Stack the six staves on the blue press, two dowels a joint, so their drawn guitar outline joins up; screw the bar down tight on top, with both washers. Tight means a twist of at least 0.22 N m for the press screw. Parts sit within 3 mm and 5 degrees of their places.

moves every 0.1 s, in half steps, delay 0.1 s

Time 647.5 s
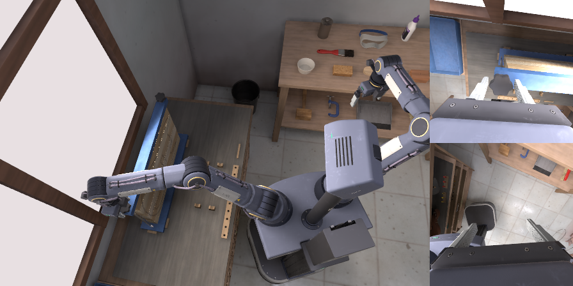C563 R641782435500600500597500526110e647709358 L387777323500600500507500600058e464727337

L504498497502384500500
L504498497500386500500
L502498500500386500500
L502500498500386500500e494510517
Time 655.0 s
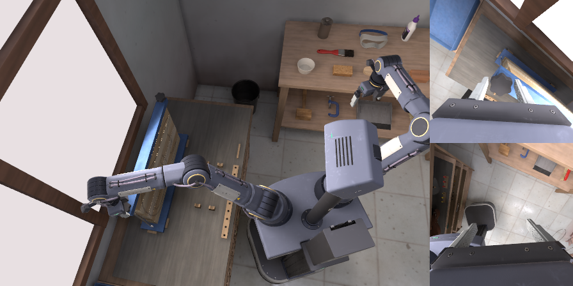C563 R641782435500600500597500526110e647709358 L387777323500600500454500589058e463728339

L502498498500386500500
L504498497500386502500
L504498497500384502500
L502498498500384500500e494512515
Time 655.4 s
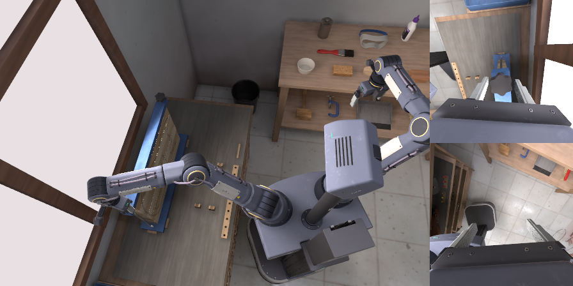C563 R641782435500600500597500526110e647709359 L387777323500600500403500526058e462729341

L502498498500386500500
L502500500500386500500
L504498499500396500500
L502498498500416500500
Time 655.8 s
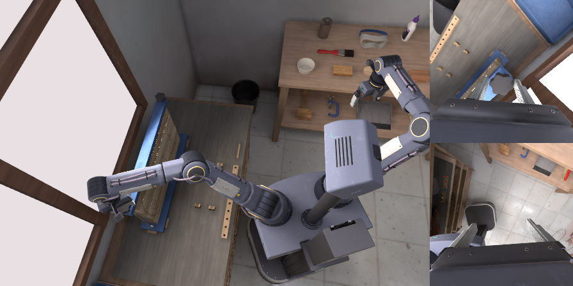C563 R641782435500600500597500526110e647709358 L387777323500600500415500447058e462731344

L502498498500444500500
L502498498500476500500
hold
hold
